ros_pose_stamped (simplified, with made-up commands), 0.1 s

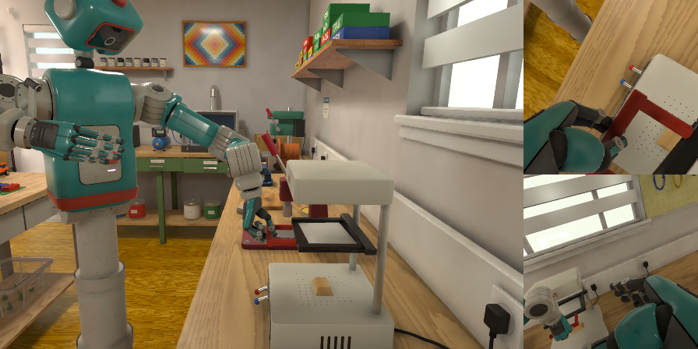R 346 -64 397, -8 95 -31, 99 10 4, 63, tips 10 -8 81, 14 69 82, 3 70 83, -8 70 80, -19 69 68. L 406 223 198, 54 54 -65, 46 45 76, 0, tips 11 -29 80, 16 -39 83, 4 -37 83, -7 -28 37, -14 -28 34. Camera 883 -236 459, -73 65 -20, 67 75 1
right_pose: {position: {x: 0.3456, y: -0.0645, z: 0.3973}, orientation: {x: -0.534, y: -0.607, z: -0.407, w: 0.425}}
right_gripper: {position: 0.0634}
right_thumb: {thumb_x: 0.0098, thumb_y: -0.0076, thumb_z: 0.0813}
right_index: {index_x: 0.0139, index_y: 0.0694, index_z: 0.0821}
right_middle: {middle_x: 0.0026, middle_y: 0.0698, middle_z: 0.0827}
right_ring: {ring_x: -0.0083, ring_y: 0.0701, ring_z: 0.0803}
right_little: {little_x: -0.0186, little_y: 0.0686, little_z: 0.0676}
left_pose: {position: {x: 0.4059, y: 0.2226, z: 0.1977}, orientation: {x: 0.351, y: 0.837, z: 0.388, w: 0.161}}
left_gripper: {position: 0.0000}
left_thumb: {thumb_x: 0.0110, thumb_y: -0.0287, thumb_z: 0.0803}
left_index: {index_x: 0.0159, index_y: -0.0389, index_z: 0.0832}
left_middle: {middle_x: 0.0045, middle_y: -0.0367, middle_z: 0.0826}
left_ring: {ring_x: -0.0070, ring_y: -0.0282, ring_z: 0.0371}
left_little: {little_x: -0.0143, little_y: -0.0276, little_z: 0.0339}

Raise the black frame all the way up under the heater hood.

right_pose: {position: {x: 0.3441, y: -0.0655, z: 0.3976}, orientation: {x: -0.533, y: -0.607, z: -0.408, w: 0.425}}
left_pose: {position: {x: 0.4022, y: 0.2194, z: 0.2013}, orientation: {x: 0.352, y: 0.837, z: 0.387, w: 0.162}}
left_thumb: {thumb_x: 0.0104, thumb_y: -0.0276, thumb_z: 0.0803}
left_index: {index_x: 0.0157, index_y: -0.0390, index_z: 0.0832}
left_middle: {middle_x: 0.0046, middle_y: -0.0373, middle_z: 0.0828}
left_ring: {ring_x: -0.0060, ring_y: -0.0272, ring_z: 0.0371}
left_little: {little_x: -0.0142, little_y: -0.0266, little_z: 0.0339}
